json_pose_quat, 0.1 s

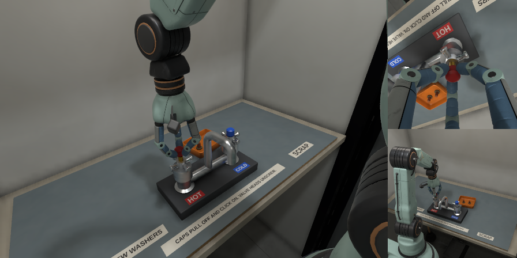R 352 72 166, 0 0 -100, 86 50 0, 15, tips 0 -14 146, 13 8 146, -16 9 146. Base. Camera -1 254 456, 72 -47 -51, -58 -81 -8
{"arm": {"position": [0.352, 0.072, 0.166], "rotation": [0.001, 0.498, 0.867, -0.001], "gripper": 0.015, "thumb": [0.000, -0.014, 0.146], "index": [0.013, 0.008, 0.146], "middle": [-0.016, 0.009, 0.146]}, "base": [0.000, 0.000, 0.000]}

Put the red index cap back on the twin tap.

{"arm": {"position": [0.351, 0.072, 0.165], "gripper": 0.000, "thumb": [0.000, 0.003, 0.136], "index": [-0.010, -0.005, 0.131], "middle": [0.008, -0.005, 0.131]}}
